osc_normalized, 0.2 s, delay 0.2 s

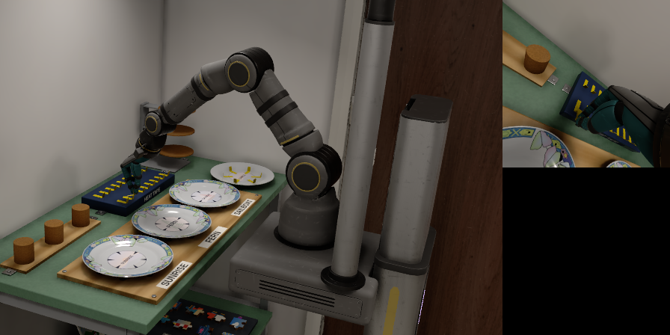R 559 -97 64, -15 4 -99, 95 -27 -15, 0, tips 13 34 104, 14 43 105, 5 37 59. Base. Camera -238 1326 731, 30 -89 -34, -94 -34 8

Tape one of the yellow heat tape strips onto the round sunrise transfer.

[-0.123, 0.299, -0.006, -0.004, -0.001, -0.376, 0.99, 0.000, 0.000, 0.000, 0.000, 0.000, 0.000, 0.000, 0.000, 0.000, 0.000, 0.000, 0.000]
